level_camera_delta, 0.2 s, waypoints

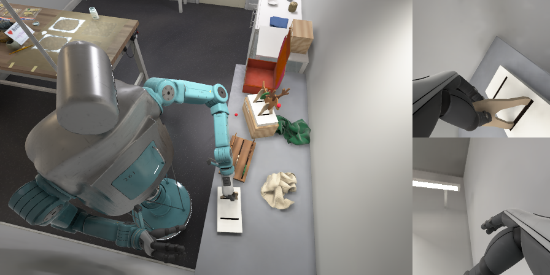R -66 680 50, 99 -4 15, 6 -80 -59, 96, tips 15 -12 123, 21 106 124, 4 106 125. L 132 988 264, 36 93 -9, 7 7 100, 1, tips 14 -39 124, 20 -54 125, 5 -55 126. Base. Camera 1108, 1 86 50, 100 -1 0

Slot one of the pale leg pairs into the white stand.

R500500500 L496500501499499488499t505483494i500511496m500506496 B500500500
